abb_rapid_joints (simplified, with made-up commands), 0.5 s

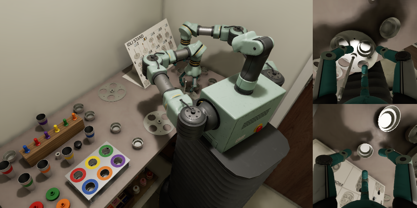R joints 94 29 -100 70 -115 101 64, 608 -213 89, 0 0 -100, -58 82 0, 74, tips 0 -45 146, 39 23 147, -39 22 147. L joints 89 -5 -91 89 -127 112 -22, 412 -117 90, -2 5 -100, 18 -98 -5, 62, tips 0 39 146, 34 -19 146, -34 -20 147. Torso joints 354. Base. Camera -311 625 969, 57 -40 -72, -54 -84 4
T_ROB_R: MoveAbsJ [94.4,29.0,-100.4,70.4,-115.0,100.7,64.2], v10, fine, tool0;
T_ROB_R: g_MoveTo 73.6;
T_ROB_R: Set_thumb [0.0,-44.5,146.4];
T_ROB_R: Set_index [39.1,22.6,146.8];
T_ROB_R: Set_middle [-38.9,22.3,146.6];
T_ROB_L: MoveAbsJ [89.2,-5.2,-90.7,89.2,-126.6,112.1,-21.6], v10, fine, tool0;
T_ROB_L: g_MoveTo 62.1;
T_ROB_L: Set_thumb [0.0,38.8,146.5];
T_ROB_L: Set_index [34.0,-19.4,146.4];
T_ROB_L: Set_middle [-33.6,-20.0,146.6];
Set_torso [353.8];
Set_base [0.0,0.0,0.0];

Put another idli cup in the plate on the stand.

T_ROB_R: MoveAbsJ [93.4,29.0,-100.8,70.6,-114.9,99.3,60.5], v30, fine, tool0;
T_ROB_R: g_MoveTo 74.1;
T_ROB_R: Set_thumb [0.0,-45.6,146.4];
T_ROB_R: Set_index [39.3,22.8,146.8];
T_ROB_R: Set_middle [-39.1,22.5,146.6];
T_ROB_L: MoveAbsJ [99.1,6.1,-82.8,104.7,-119.0,119.9,-20.6], v300, fine, tool0;
T_ROB_L: g_MoveTo 62.8;
T_ROB_L: Set_thumb [0.0,38.4,146.4];
T_ROB_L: Set_index [34.1,-19.6,146.3];
T_ROB_L: Set_middle [-33.5,-19.9,146.6];
